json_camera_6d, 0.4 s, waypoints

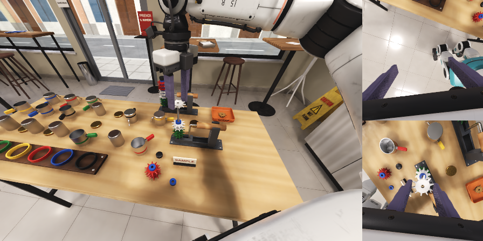R -11 -67 426, 0 74 67, 68 -49 54, 53. L -400 67 28, 0 74 68, 95 -22 24, 128. Base. Head -19 42. Camera 1309, 0 -74 -67
{"right": {"position": [-0.011, -0.067, 0.426], "rotation": [-0.729, -0.461, 0.506, 0.685, -0.491, 0.539], "gripper": 0.053}, "left": {"position": [-0.400, 0.067, 0.028], "rotation": [-0.323, -0.639, 0.698, 0.947, -0.218, 0.238], "gripper": 0.128}, "base": [0.000, 0.000, 0.000], "head": [-0.328, 0.740]}

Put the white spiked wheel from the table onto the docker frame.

{"right": {"position": [-0.011, -0.059, 0.433], "rotation": [-0.729, -0.461, 0.507, 0.685, -0.490, 0.539], "gripper": 0.047}, "left": {"position": [-0.400, 0.067, 0.028], "rotation": [-0.323, -0.639, 0.698, 0.947, -0.218, 0.238], "gripper": 0.128}, "base": [0.000, 0.000, 0.000], "head": [-0.327, 0.740]}
